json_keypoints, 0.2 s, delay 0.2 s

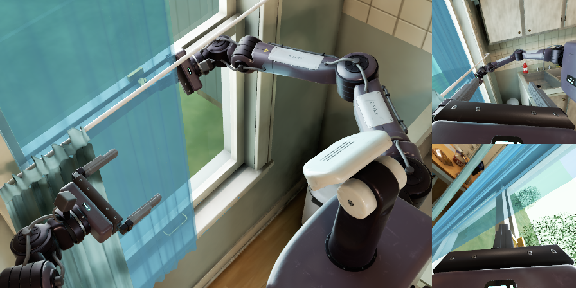R 717 -157 1261, 36 91 -22, 56 -2 83, 0. L 431 125 1426, 1 -100 -7, -96 1 -28, 110. Camera -89 419 2201, 45 -45 -77, -73 -68 -4
{"right": {"points": [673.7, -265.7, 1288.0, 711.5, -156.9, 1253.0, 722.7, -157.3, 1269.5]}, "left": {"points": [429.7, 244.3, 1434.6, 368.2, 125.5, 1407.5, 492.9, 123.7, 1444.0]}}

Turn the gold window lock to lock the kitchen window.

{"right": {"points": [690.4, -248.9, 1285.1, 726.1, -139.3, 1250.1, 737.4, -139.5, 1266.7]}, "left": {"points": [434.3, 245.9, 1432.7, 372.7, 127.1, 1406.1, 497.6, 125.4, 1442.2]}}
